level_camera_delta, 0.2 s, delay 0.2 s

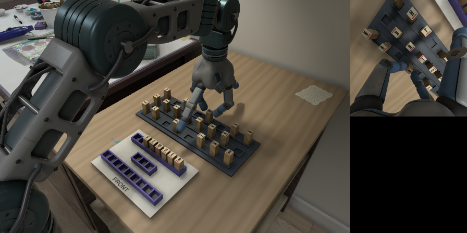R 87 439 547, 1 100 0, -73 1 68, 21, tips 0 -20 158, 124 0 138, 0 20 157, -124 0 138. Base. Camera 499, -2 65 76, 100 3 0

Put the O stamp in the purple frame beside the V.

R499506500500500500499t500500500i499500501m500500500r500500500 B500500500
